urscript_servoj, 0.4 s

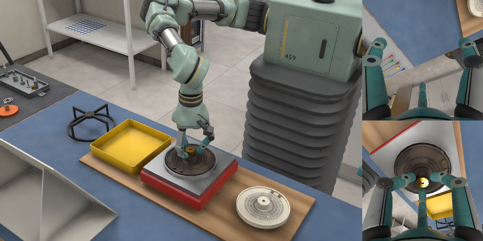R joints 107 26 -112 90 -101 90 -90, 538 -130 116, 0 0 -100, 54 -84 0, 35, tips 0 -25 146, 23 12 146, -22 12 146. L joints 110 52 -95 82 -125 128 -104, 528 369 238, 0 0 -100, 0 -100 0, 142, tips 0 82 147, 71 -41 147, -71 -41 147. Torso joints 356. Base. Camera 1244 338 779, -68 -48 -56, -57 82 0
servoj([1.8624, 0.4487, -1.9625, 1.5745, -1.7653, 1.5677, -1.5665]) # right
rq_move(192) # right
set_thumb([0.000, -0.025, 0.146]) # right
set_index([0.023, 0.012, 0.146]) # right
set_middle([-0.022, 0.012, 0.146]) # right
servoj([1.9164, 0.8996, -1.6498, 1.4365, -2.1828, 2.2379, -1.8217]) # left
rq_move(0) # left
set_thumb([0.000, 0.082, 0.147]) # left
set_index([0.071, -0.041, 0.147]) # left
set_middle([-0.071, -0.041, 0.147]) # left
set_torso([0.356])
set_base([0.000, 0.000, 0.0000])

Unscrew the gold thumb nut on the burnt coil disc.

servoj([1.8222, 0.4619, -1.8960, 1.5746, -1.8281, 1.6279, -0.4418]) # right
rq_move(190) # right
set_thumb([0.000, -0.026, 0.147]) # right
set_index([0.023, 0.013, 0.146]) # right
set_middle([-0.022, 0.012, 0.145]) # right
